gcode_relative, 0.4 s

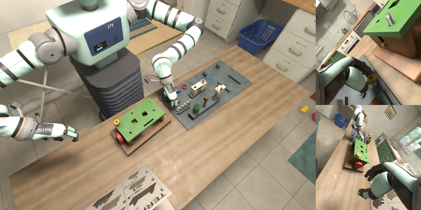R 408 -373 188, 0 1 -100, 61 79 1, 32, tips 13 17 105, 20 62 105, 5 62 106. L 481 56 28, 0 0 -100, -98 18 0, 16, tips 13 -25 104, 20 -53 105, 6 -54 105. Base. Camera 767 -285 699, -40 37 -84, 69 73 -1

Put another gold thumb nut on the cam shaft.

T1 G91 G1 X12.2 Y77.8 Z4.4 A0.0 B0.1 C-1.0 S32.3
T2 G91 G1 X-9.5 Y-22.0 Z69.0 A0.0 B-0.1 C0.9 S1.7
T2 M100 (thumb) -1.4 14.5 6.9
T2 M100 (index) 1.2 -7.9 3.1
T2 M100 (middle) -0.1 -7.8 3.7
